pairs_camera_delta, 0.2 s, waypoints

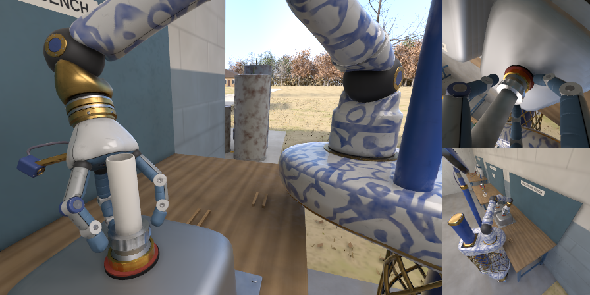R -130 107 311, 31 95 -8, 32 -3 95, 67, tips 0 -42 146, 36 21 146, -36 21 146. Base. Camera 349, 0 -96 -27

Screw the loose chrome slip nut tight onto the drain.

position x=-1 y=+2 z=+1 rotation rx=+0.1 ry=+0.0 rz=+0.1 grip=+1 thumb thumb_x=+0 thumb_y=+0 thumb_z=+0 index index_x=+0 index_y=+0 index_z=+0 middle middle_x=+0 middle_y=+0 middle_z=+0 | base forward=+0 left=+0 turn_left=+0.0
